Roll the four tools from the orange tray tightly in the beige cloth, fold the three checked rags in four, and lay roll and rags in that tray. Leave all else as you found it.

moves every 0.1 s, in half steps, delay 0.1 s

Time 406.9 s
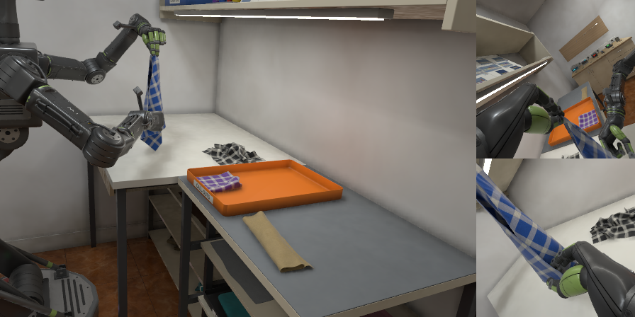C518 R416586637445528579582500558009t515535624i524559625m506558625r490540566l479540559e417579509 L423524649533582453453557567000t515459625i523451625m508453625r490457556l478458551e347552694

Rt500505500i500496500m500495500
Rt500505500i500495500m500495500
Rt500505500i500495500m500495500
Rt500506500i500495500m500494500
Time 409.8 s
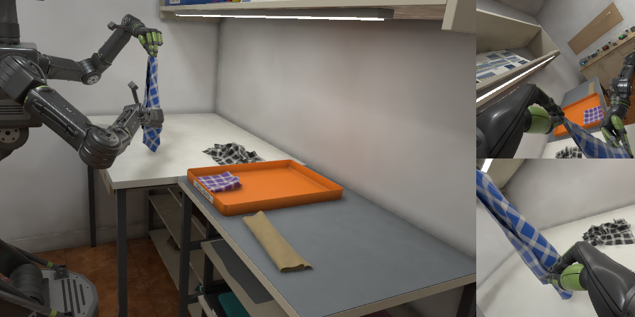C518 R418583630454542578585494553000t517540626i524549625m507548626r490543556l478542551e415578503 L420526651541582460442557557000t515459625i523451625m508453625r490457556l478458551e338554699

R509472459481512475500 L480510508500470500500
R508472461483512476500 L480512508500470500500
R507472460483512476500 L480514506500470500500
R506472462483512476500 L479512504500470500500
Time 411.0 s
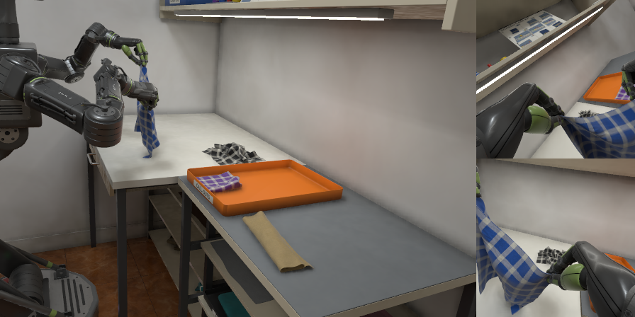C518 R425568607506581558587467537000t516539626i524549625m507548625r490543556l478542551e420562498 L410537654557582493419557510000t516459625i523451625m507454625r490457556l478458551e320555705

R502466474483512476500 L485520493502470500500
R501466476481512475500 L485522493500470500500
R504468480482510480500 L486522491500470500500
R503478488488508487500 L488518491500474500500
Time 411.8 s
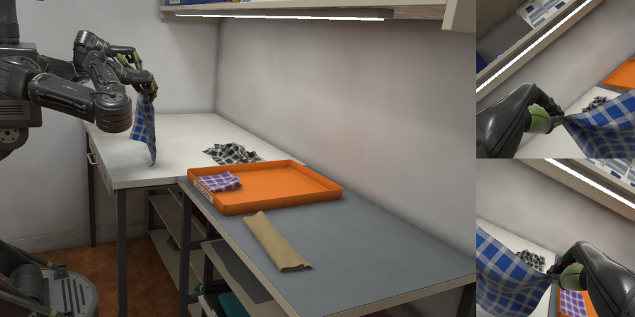C518 R427560600530586542582454535000t516539626i523548625m507547625r490543556l478542551e425554505 L406544653556582512420557483000t516459625i523450626m507454625r490457556l478458551e328557703

L498498500
hold
R498498500
hold
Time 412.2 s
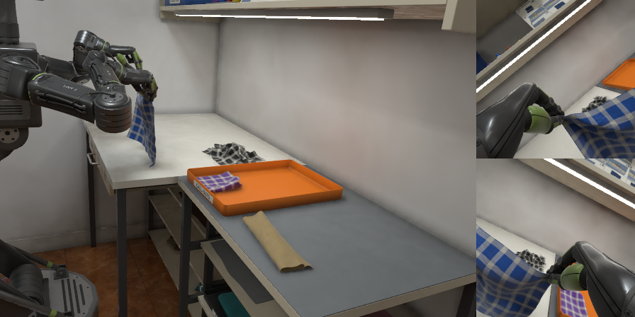C518 R427560600530586542582454535000t516539626i523548625m507547625r490543556l478542551e425554505 L406544653556582512420557483000t516459625i523450626m507454625r490457556l478458551e328556703

hold
hold
hold
hold
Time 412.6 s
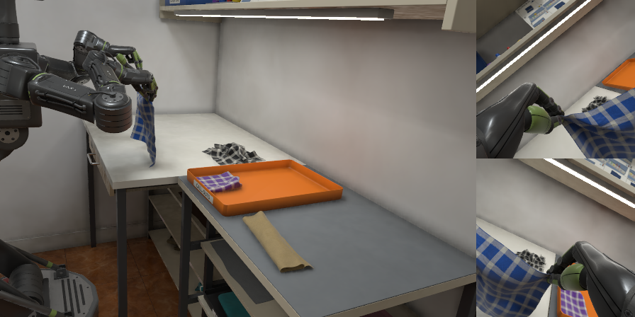C518 R427560600530586542582454535000t516539626i523548625m507547625r490543556l478542551e425554505 L406544653556582512420557483000t516459625i523450626m507454625r490457556l478458551e328556703

hold
hold
hold
hold
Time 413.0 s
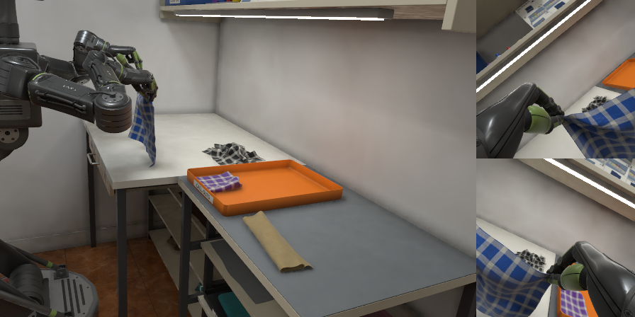C518 R427560600530586542582454535000t516539626i523548625m507547625r490543556l478542551e425554505 L406544653556582512420557483000t516459625i523450626m507454625r490457556l478458551e328556703

hold
hold
hold
hold
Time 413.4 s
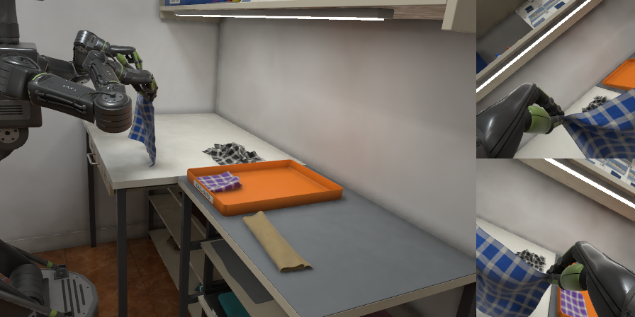C518 R427560600530586542582454535000t516539626i523548625m507547625r490543556l478542551e425554505 L406544653556582512420557483000t516459625i523450626m507454625r490457556l478458551e328556703

hold
hold
hold
hold
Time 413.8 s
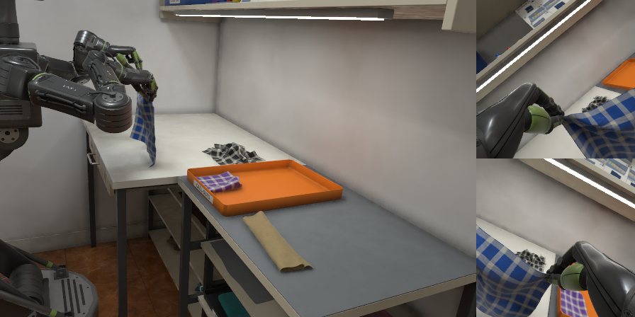C518 R427560600530586542582454535000t516539626i523548625m507547625r490543556l478542551e425554505 L406544653556582512420557483000t516459625i523450626m507454625r490457556l478458551e328556703

hold
hold
hold
hold
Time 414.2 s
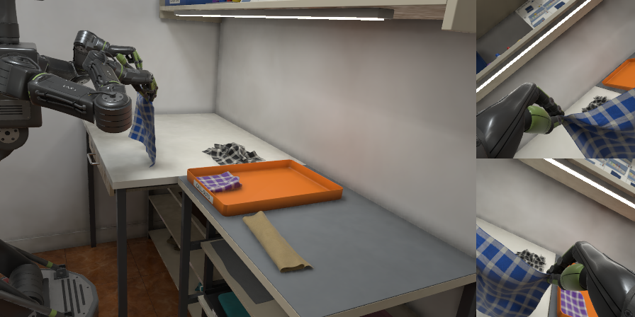C518 R427560600530586542582454535000t516539626i523548625m507547625r490543556l478542551e425554505 L406544653556582512420557483000t516459625i523450626m507454625r490457556l478458551e328556703

hold
hold
hold
hold
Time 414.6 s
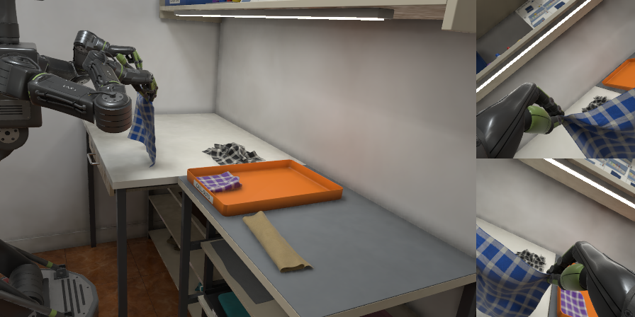C518 R427560600530586542582454535000t516539626i523548625m507547625r490543556l478542551e425554505 L406544653556582512420557483000t516459625i523450626m507454625r490457556l478458551e328556703

hold
hold
hold
hold
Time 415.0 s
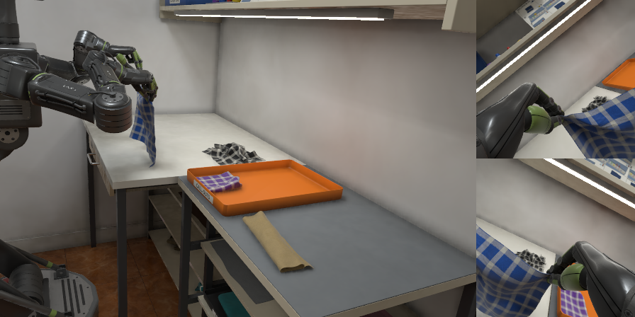C518 R427560600530586542582454535000t516539626i523548625m507547625r490543556l478542551e425554505 L406544653556582512420557483000t516459625i523450626m507454625r490457556l478458551e328556703

hold
R500492498496502499500 L500502500500496502500
R505486495490502498500 L502506500498492508500
R512478492484504499500 L504510499495486513500
R516472491478508499500 L508516500494480517500
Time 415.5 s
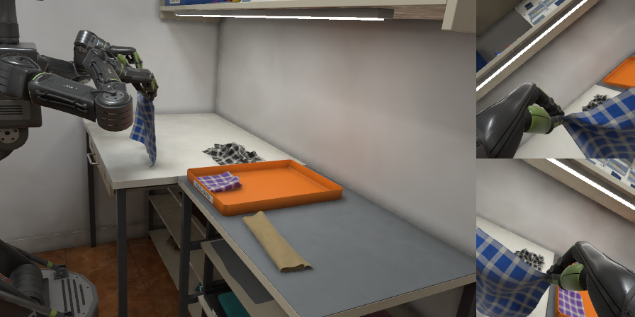C518 R428558600531587538582455536000t516539626i523548625m507547625r490543556l478542551e426551507 L407545653552584513418554480000t516459625i523450626m507454625r490457556l478458551e333556701

R518468492476508499500 L510518500494478519500
R518468492476508497500 L508518502494478519500e543482481
R512474492482506498500 L504512501497482516500e529478490
R506482493488504499500 L502508500498488510500e518480492
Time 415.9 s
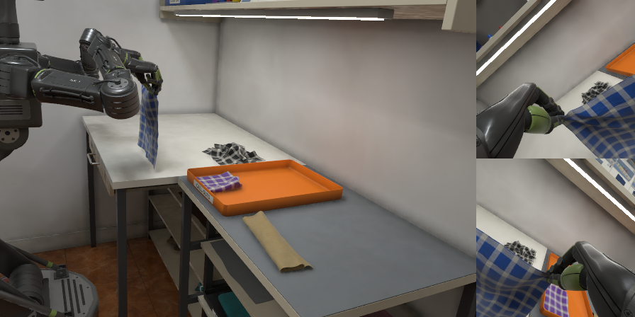C518 R432553598533592522583460539000t516539626i523548625m507547625r490543556l478542551e428544512 L408549654540591515416542466000t517459625i523450626m507454625r490457556l478458551e340554698

R501490496 L500504500499494506500
R500496498498500500500
hold
hold
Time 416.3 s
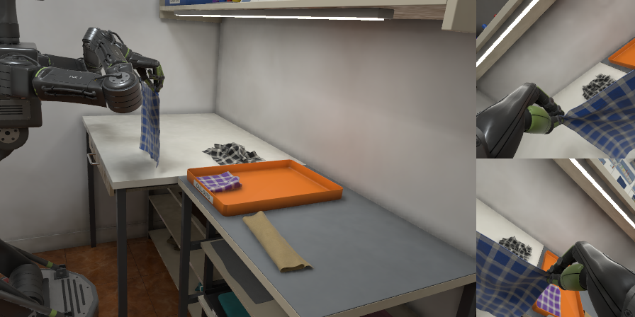C518 R434551597534593517584462540000t516539626i523548625m507547625r490543556l478542551e428542514 L409551654534593516416537461000t517459625i523450626m507454625r490457556l478458551e342551697

hold
hold
hold
hold
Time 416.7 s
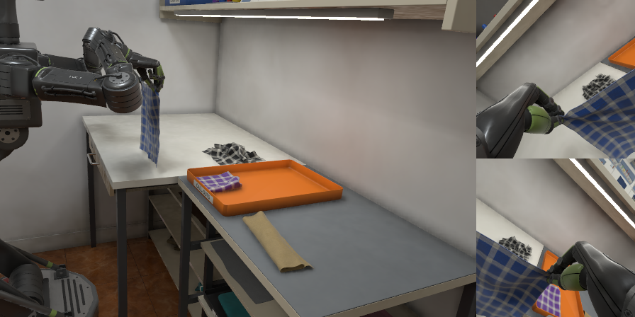C518 R434551597534593517584462540000t516539626i523549625m507547625r490543556l478542551e428542514 L409551654534593516416537461000t517459625i523450626m507454625r490457556l478458551e342551697

hold
hold
hold
hold
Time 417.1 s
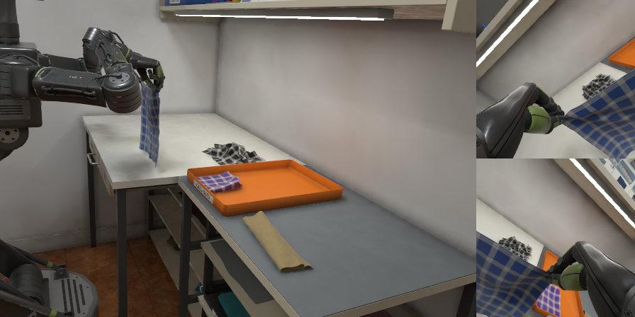C518 R434551597534593517584462540000t516539626i523549625m507547625r490543556l478542551e428542514 L409551654534593516416537461000t517459625i523450626m507454625r490457556l478458551e342551697

hold
hold
hold
hold
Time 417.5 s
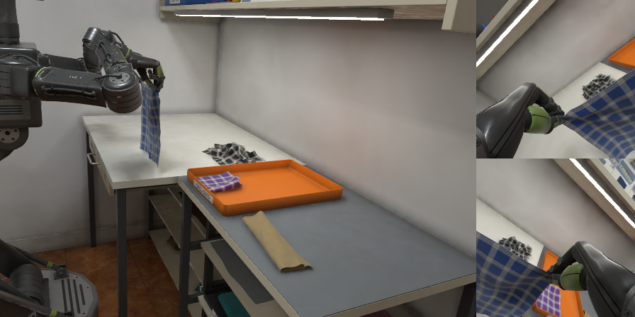C518 R434551597534593517584462540000t516539626i523549625m507547625r490543556l478542551e428542514 L409551654534593516416537461000t517459625i523450626m507454625r490457556l478458551e342551697

hold
hold
hold
hold
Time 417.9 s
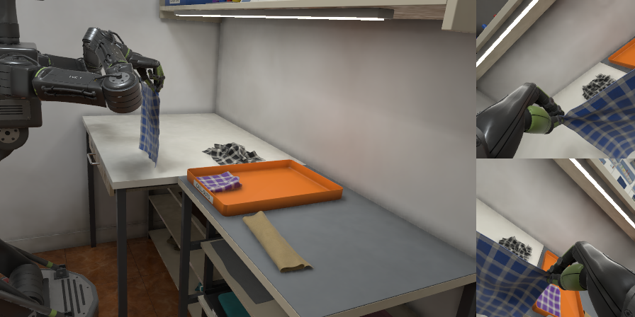C518 R434551597534593517584462540000t516539626i523549625m507547625r490543556l478542551e428542514 L409551654534593516416537461000t517459625i523450626m507454625r490457556l478458551e342551697

hold
hold
hold
hold
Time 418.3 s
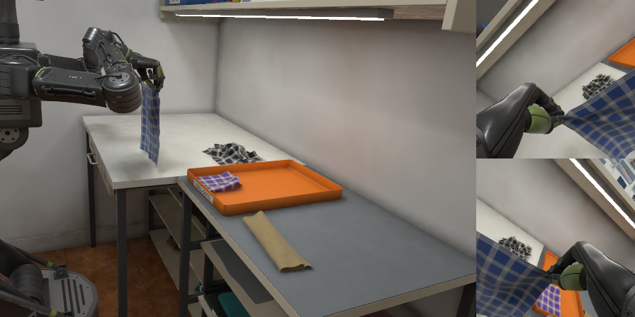C518 R434551597534593517584462540000t516539626i523549625m507547625r490543556l478542551e428542514 L409551654534593516416537461000t517459625i523450626m507454625r490457556l478458551e342551697

R500502500 L500502500e495494503
R504506501 L503506503e490492506
R509514504 L509512506e485494511
R515520505 L513520507e486498509
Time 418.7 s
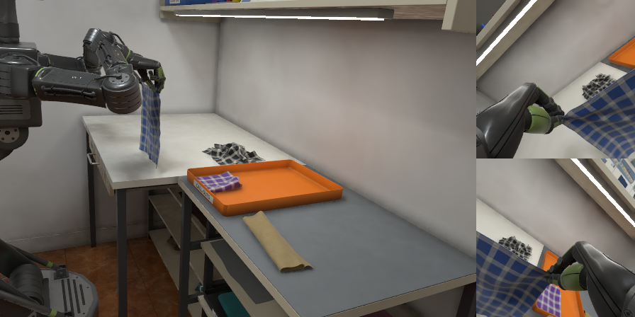C518 R435552597534593517584462540000t516539626i523549625m507547625r490543556l478542551e428542513 L410552654534593516416537461000t517459625i523450626m507454625r490457556l478458551e341550698

R521522509 L518522510e491510504
R525522509 L522522511
R526526512e497508495 L526526512
R528528512500500498500e497512493 L528528512500500498500
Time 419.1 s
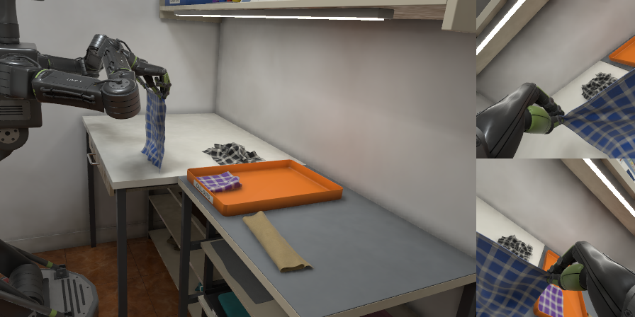C518 R439558599534593517584462540000t516539626i523549625m507547625r490543556l478542551e428546512 L414557657534593516416537461000t517459625i523450626m507454625r490457556l478458551e339552699

R530534513 L530534515
R532540513500500498500 L532540515500500498500
R533536515501500496500 L533536515501500496500e497534495
R533538515 L532538515e497536493
